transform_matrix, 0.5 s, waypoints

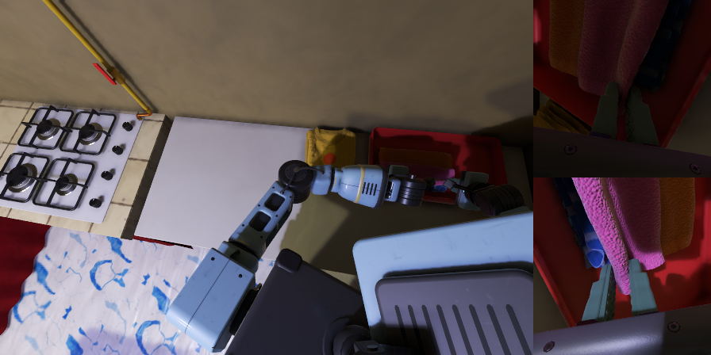R 684 -214 48, 48 18 -86, 80 30 52, 15. L 609 -11 49, 49 18 -85, -80 -29 -52, 10. Base. Camera 180 132 898, 26 26 -93, 48 -87 -11
right matrix: -0.347 0.803 0.484 0.684 0.938 0.297 0.181 -0.214 0.002 0.517 -0.856 0.048; gripper: 0.015
left matrix: 0.343 -0.803 0.487 0.609 -0.939 -0.291 0.180 -0.011 -0.003 -0.519 -0.855 0.049; gripper: 0.010
base: 0.000 0.000 0.000

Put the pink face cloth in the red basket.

right matrix: -0.347 0.805 0.481 0.681 0.938 0.298 0.179 -0.215 0.001 0.513 -0.859 0.053; gripper: 0.022
left matrix: 0.343 -0.804 0.485 0.605 -0.939 -0.292 0.180 -0.012 -0.003 -0.518 -0.856 0.053; gripper: 0.022
